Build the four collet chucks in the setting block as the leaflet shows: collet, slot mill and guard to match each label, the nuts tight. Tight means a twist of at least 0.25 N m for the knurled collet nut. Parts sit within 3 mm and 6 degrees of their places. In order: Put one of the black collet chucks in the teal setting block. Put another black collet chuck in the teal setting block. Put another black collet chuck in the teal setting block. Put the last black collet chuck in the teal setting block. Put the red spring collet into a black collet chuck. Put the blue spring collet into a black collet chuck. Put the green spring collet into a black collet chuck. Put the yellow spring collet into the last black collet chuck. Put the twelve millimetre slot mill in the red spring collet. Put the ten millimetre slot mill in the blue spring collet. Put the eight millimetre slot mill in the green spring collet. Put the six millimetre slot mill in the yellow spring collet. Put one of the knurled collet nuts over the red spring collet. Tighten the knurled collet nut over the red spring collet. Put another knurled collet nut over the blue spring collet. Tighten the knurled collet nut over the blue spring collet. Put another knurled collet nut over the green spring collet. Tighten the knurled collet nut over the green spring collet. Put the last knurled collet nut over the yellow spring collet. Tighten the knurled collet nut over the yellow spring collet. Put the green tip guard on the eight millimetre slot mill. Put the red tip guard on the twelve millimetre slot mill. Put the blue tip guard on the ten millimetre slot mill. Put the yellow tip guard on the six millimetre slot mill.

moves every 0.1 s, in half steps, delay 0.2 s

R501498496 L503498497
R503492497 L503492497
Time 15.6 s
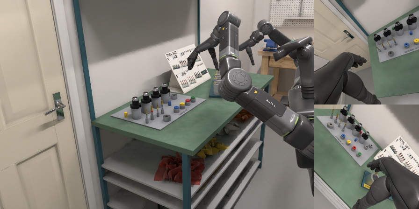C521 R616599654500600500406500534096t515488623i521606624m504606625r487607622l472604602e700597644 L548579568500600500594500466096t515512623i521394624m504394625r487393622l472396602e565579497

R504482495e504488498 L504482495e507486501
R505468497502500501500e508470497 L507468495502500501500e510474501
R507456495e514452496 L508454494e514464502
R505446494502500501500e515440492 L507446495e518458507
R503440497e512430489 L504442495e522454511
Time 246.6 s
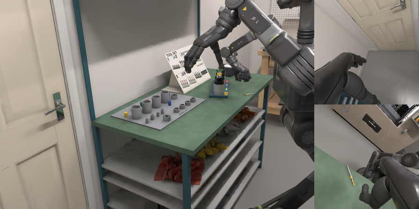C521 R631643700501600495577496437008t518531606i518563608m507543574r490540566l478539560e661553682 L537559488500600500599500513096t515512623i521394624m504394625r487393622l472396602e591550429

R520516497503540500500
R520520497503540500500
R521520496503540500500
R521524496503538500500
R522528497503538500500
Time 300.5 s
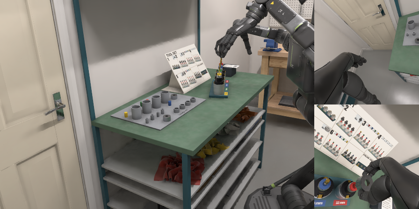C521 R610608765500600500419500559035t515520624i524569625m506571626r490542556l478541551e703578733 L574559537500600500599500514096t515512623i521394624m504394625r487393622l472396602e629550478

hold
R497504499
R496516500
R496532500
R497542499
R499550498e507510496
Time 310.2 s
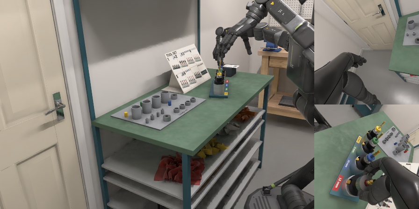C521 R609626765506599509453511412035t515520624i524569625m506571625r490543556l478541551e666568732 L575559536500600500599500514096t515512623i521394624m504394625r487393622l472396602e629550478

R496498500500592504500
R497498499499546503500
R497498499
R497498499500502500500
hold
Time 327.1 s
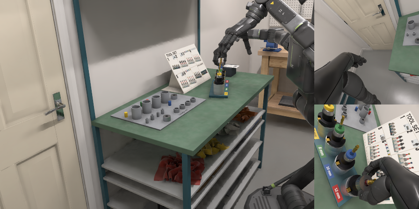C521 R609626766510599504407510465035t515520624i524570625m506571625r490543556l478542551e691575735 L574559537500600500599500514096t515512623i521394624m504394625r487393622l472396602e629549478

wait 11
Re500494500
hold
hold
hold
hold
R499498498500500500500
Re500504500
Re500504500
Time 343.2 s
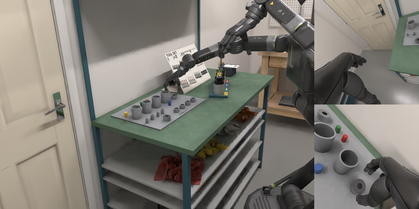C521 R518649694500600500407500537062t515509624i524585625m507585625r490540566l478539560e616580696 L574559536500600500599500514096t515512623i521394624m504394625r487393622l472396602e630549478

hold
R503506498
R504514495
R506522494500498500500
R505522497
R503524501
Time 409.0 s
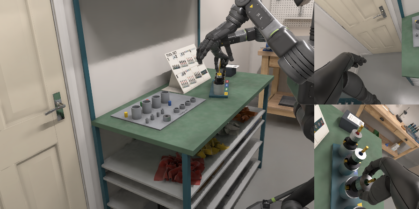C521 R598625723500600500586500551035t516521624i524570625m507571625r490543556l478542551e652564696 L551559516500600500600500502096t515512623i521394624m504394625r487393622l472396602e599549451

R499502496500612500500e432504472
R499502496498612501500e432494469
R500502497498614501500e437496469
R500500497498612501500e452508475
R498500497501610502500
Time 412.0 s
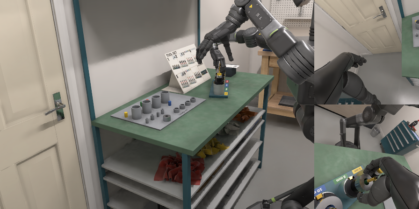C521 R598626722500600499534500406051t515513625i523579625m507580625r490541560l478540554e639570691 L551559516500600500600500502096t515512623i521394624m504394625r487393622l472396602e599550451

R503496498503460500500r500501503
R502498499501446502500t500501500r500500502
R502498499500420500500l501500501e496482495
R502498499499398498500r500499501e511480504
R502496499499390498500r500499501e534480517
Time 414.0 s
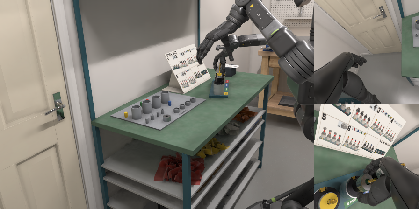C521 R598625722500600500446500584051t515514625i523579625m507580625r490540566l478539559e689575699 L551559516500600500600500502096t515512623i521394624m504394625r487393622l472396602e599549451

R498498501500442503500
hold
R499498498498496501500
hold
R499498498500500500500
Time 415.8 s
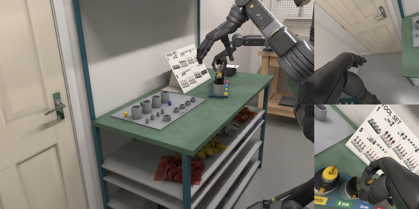C521 R598625722500600500411500546035t515521625i524570625m506572625r490540564l479539558e697579697 L551559516500600500600500502096t515512623i521394624m504394625r487393622l472396602e599549451

R499500498499586498500i499492498l500500498
R499500498500602500500r500500497l500500498
R500500497502612499500r500500497l500500498
R500500497502616499500
R500498497499618498500r500501498l500501498e390450503
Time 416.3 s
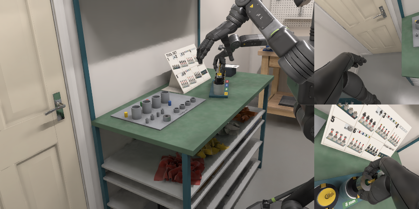C521 R598626722499600500462500592034t515522624i524570625m506572626r490540559l479539554e687574699 L551559516500600500600500502096t515512623i521394624m504394625r487393622l472396602e599549451

R500498497499616498500
R500498497499616498500
R502500496499616498500r499501499l500501499
R502498496499616498500
R501498494499616498500
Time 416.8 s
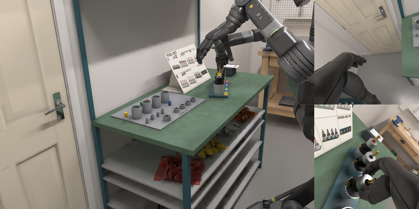C521 R598626723499600500549500587034t515522624i524570625m506572626r491541557l479540552e667566699 L551559516500600500600500502096t515512623i521394624m504394625r487393622l472396602e599549451

R499498496499614498500r500501499l500501499
R501500494499614498500e421496471
R501500494500616500500e428486468
R501500494500616500500e431486465
R499500496498614501500e440498466
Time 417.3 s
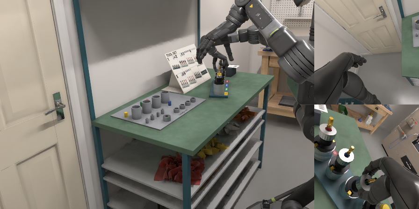C521 R598626722501600500600499496034t516522625i524570625m506571626r490542556l478542551e641565692 L551559516500600500600500502096t515512623i521394624m504394625r487393622l472396602e599549451

R499498496500610503500e454506475 Le498502501
R499498496502606503500
R498498497501608502500
R499500498500612503500
R499500498500616503500e590502546
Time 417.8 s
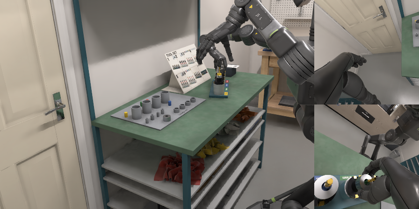C521 R598626722501600501562500422034t517521625i524570625m506571626r490542556l478542551e633566687 L551559516500600500600500502096t515512623i521394624m504394625r487393622l472396602e599550451

R499500498500616503500e626500553 Le500500500
R497500500500616503500t498515497r500501500
R497498500500616503500
R497500500500618503500
R497498500500612503500
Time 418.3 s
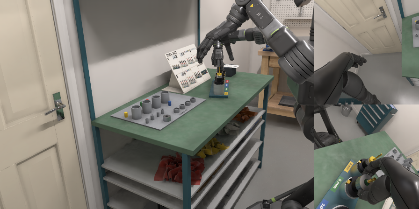C521 R598626722501600500459501409034t515521624i524570625m506571625r490543556l478542551e662567699 L551559516500600500600500502096t515512623i521394624m504394625r487393622l472396602e599550451

R497498500501576504500
R497498500500534503500
hold
hold
Rt502516497
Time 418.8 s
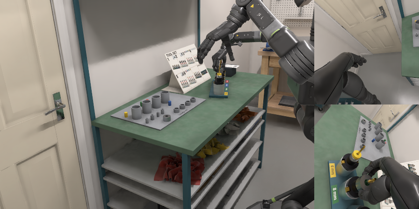C521 R598626722500600499418500443034t514521624i524570625m506571626r490543556l478542551e681571700 L551559516500600500600500502096t515512623i521394624m504394625r487393622l472396602e599550451

R497498500501496502500t501509499i499496500m500496499
R497498500501490502500t500501500i500499500m500499500
R497500500502468499500t499499500i500501500m500501500
R498500501502430499500t499499500i500502500m500502500
R499500498500400497500t499498500i500502500m500502500
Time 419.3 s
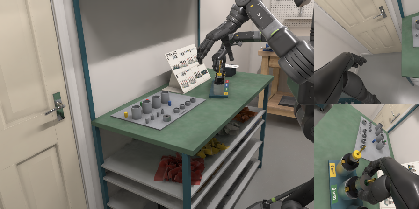C521 R598626722499600500421499439036t515520625i525570625m506571626r490543556l478542551e681571700 L551559516500600500600500502096t515512623i521394624m504394625r487393622l472396602e599550451

R498498497499388498500t499497500i500502500m500502500
R498498497500386500500t500494500i500507500m500507500r500499502l500499501
R500498497500384500500t500496500i499508500r500500504l501498505
R502498496499398498500i499505500r500499503l500498504
R501496494500424497500r500498506l501498504e416498462 Le498500501
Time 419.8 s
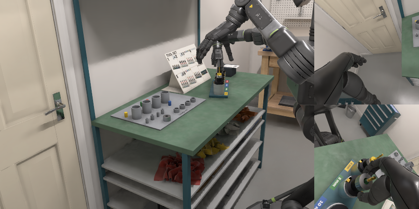C521 R598626723499600500495500400047t514515625i525577626m506577626r490542557l478541551e653568697 L551559516500600500600500502096t515512623i521394624m504394625r487393622l472396602e599550451

R502496496502448499500t501500500l501499504e445482469 Le498500501
R503494498502458499500r500500503l501500504
R505496496502458499500r500500502
R503496498500456500500r500500502
R503498500500434500500l500500501
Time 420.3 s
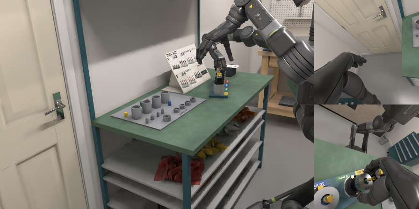C521 R598626722500600500553500415051t515514625i524580626m506580626r490541564l479539559e634567688 L551559516500600500600500502096t515512623i521394624m504394625r487393622l472396602e599550451

R503500500500408500500e504474499
R502498499502390499500e530472512
R502496499500386500500
R500494500501388502500
R502496499500388500500e559476522
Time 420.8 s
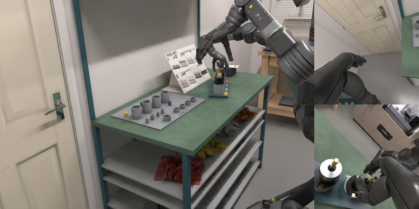C521 R598626722500600500595500467051t515514625i524580626m506580626r490541566l479539560e635563688 L551559516500600500600500502096t515512623i521394624m504394625r487393622l472396602e599550451

R500498497502388499500
R500498497500386500500e578504530
R502498499501386502500
R502498499501388502500e599534531
R500498497500388500500e602546526
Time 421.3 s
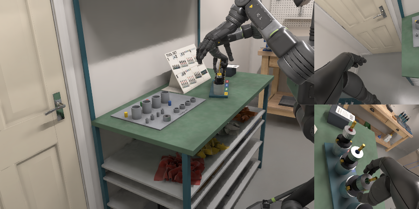C521 R598626722500600499573501569051t515514625i524580626m506580626r490541566l479539560e655559696 L551559516500600500600500502096t515512623i521394624m504394625r487393622l472396602e599550451

R502498499500386500500
R502498499501386502500
R502498499501388502500
R502498499501388502500
R502498499500386500500
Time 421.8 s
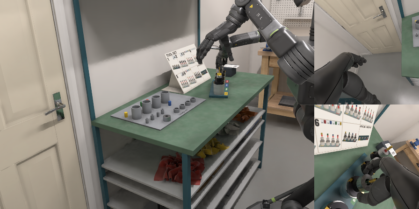C521 R598626722500600500493500600051t515514625i524580626m506580626r490541566l479539560e676568700 L551559516500600500600500502096t515512623i521394624m504394625r487393622l472396602e599550451

R502498499500392500500
R500500500498400501500
R498500501500424503500
R498498501500462503500
hold
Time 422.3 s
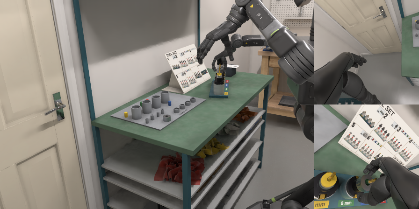C521 R598626722500600500416500555051t515514625i524580626m506580626r490541566l479539560e695579698 L551559516500600500600500502096t515512623i521394624m504394625r487393622l472396602e599550451

hold
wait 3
R500500500
hold
R502500499
hold
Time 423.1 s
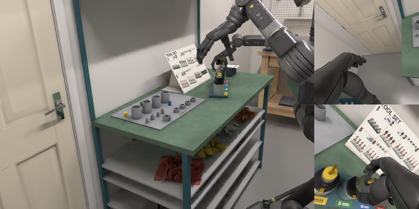C521 R598626722500600500412500547051t515514625i524580626m506580626r490541566l479539560e697579697 L551559516500600500600500502096t515512623i521394624m504394625r487393622l472396602e599550451

hold
R499498498
Rt500505500i500495500m500494500
hold
Rt500505500i500495500m500494500
Rt500505500i500494500m500494500
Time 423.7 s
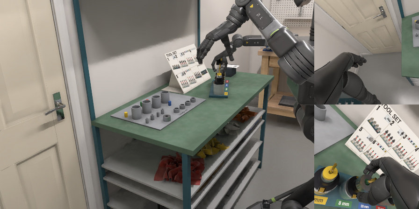C521 R598626722500600500412500547044t515517625i524577626m506575626r490541566l479539560e697579697 L551559516500600500600500502096t515512623i521394624m504394625r487393622l472396602e599550451

R499498498500498500500t500505500i500494500m500494500
Rt500500499i500494500m500494500
Rt500504499i500498500m500497499
Rt500510498i499497499m500496498r500500499l500500499
Rt501516497i499495498m500494497r500500497l500500497
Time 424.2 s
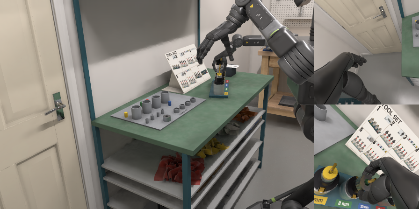C521 R598626722500600500411500546037t515519625i524571626m506570627r490541566l479539560e697579697 L551559516500600500600500502096t515512623i521394624m504394625r487393622l472396602e599550451

Rt501517497i499494498m500493497l501500497
R500496497500520500500i499493499r500500497
R499498498500556500500m500492498r500500497l501501498
R499498498500586500500l500500498
R499498498500602500500i499492498m500491497r500500497l500500498
R499498498499612498500l500500498
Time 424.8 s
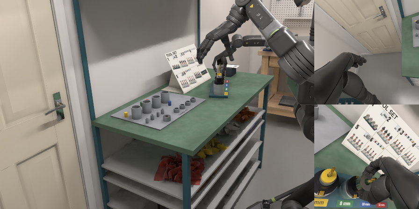C521 R598626722500600500425500566035t515521624i523571626m506571626r490541561l479540556e694578698 L551559516500600500600500502096t515512623i521394624m504394625r487393622l472396602e599550451

R499498498500616497500r500501497l500501498
R499498498500616497500e390450503
R499498498502616499500t503515497l500501498
R500496497502616499500i499493499r499501498
R500498497499616498500
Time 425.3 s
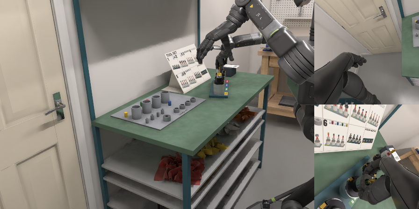C521 R598626722499600499501501600035t514521624i524571625m507570625r490541558l479540553e677570700 L551559516500600500600500502096t515512623i521394624m504394625r487393622l472396602e599550451

R499498498499616498500
R498498497499616498500
R498498497499616498500
R499498498497616500500e424498471
R499498498498616501500e427488469
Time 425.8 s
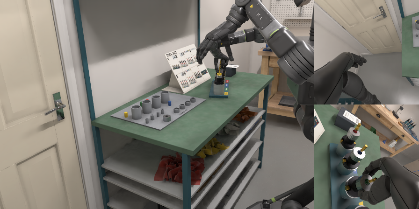C521 R598626722500600500585500553035t514521624i523571626m506570625r490542556l478541551e653566696 L551559516500600500600500502096t515512623i521394624m504394625r487393622l472396602e599550451

R499498498500616500500e431488465
R500500497500614500500e441498468
R499498498498612501500e450506473 Le502500499
R499496498500608503500
R497498500501608502500
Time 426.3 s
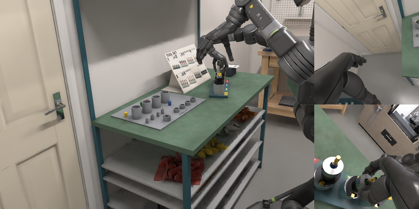C521 R598626722501600500586499449035t516521624i524571626m507570625r490542556l478541551e633565688 L551559515500600500600500502096t515512623i521394624m504394625r487393622l472396602e599550451

R500500500500612503500
R500500500500614500500e588500543
R500500500500616500500e625498551
R501498502501616502500m499493498r500501500l500501499
R501498502501616504500
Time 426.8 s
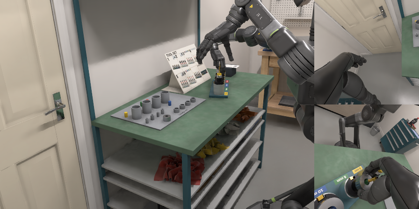C521 R598627722501600500508500400035t516521624i524571626m507570625r490542556l478541551e647568695 L551559516500600500600500502096t515512623i521394624m504394625r487393622l472396602e599550451

R502498499500616503500
R502498499500610503500
R499498498500574503500
R499498498501534504500
R498498497501508502500
